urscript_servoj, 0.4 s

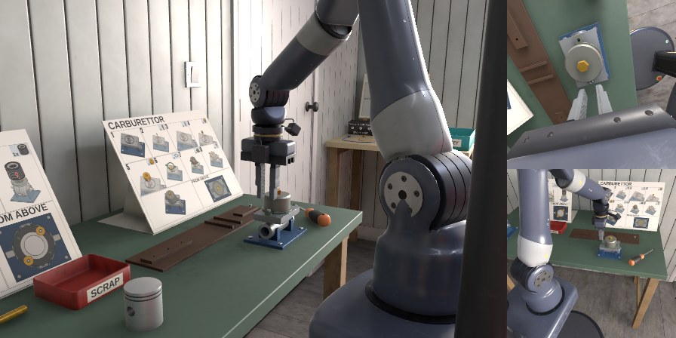R joints 16 27 97 0 55 64, 449 -110 118, 2 -1 -100, -98 -19 -2, 20. Torso joints 480. Base. Camera -160 664 382, 63 -75 -21, -77 -64 0
servoj([0.2751, 0.4669, 1.6945, -0.0008, 0.9614, 1.1096])
rq_move(209)
set_torso([0.480])
set_base([0.000, 0.000, 0.0000])

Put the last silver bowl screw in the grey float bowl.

servoj([0.3195, 0.4532, 1.5840, -0.0033, 0.9870, 0.7667])
